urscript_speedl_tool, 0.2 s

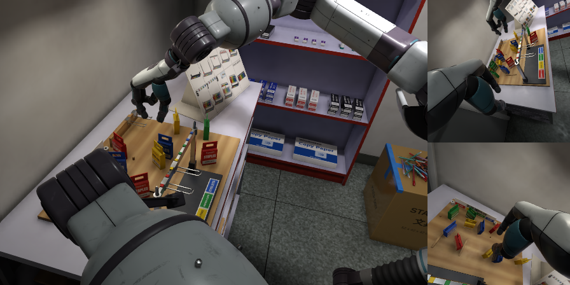R -132 511 784, 4 100 -1, -93 4 37, 14, tips 21 34 153, 23 82 155, 9 54 91. L -137 503 375, 0 100 0, 34 0 -94, 11, tips 21 -36 153, 23 -81 155, 9 -54 93. Base. Camera 756, 5 60 80, 100 -8 0

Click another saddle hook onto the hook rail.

speedl(in_tool([-0.166, 0.195, -0.008, 0.00, 0.00, 0.00]), a=5) # right
rq_move(225) # right
set_thumb([0.000, 0.000, 0.000]) # right
set_index([0.000, 0.000, 0.000]) # right
set_middle([0.000, 0.000, 0.000]) # right
speedl(in_tool([0.000, 0.000, 0.000, 0.00, 0.00, 0.00]), a=5) # left
rq_move(230) # left
set_thumb([0.000, 0.000, 0.000]) # left
set_index([0.000, 0.000, 0.000]) # left
set_middle([0.000, 0.000, 0.000]) # left
set_base([0.000, 0.000, 0.00])
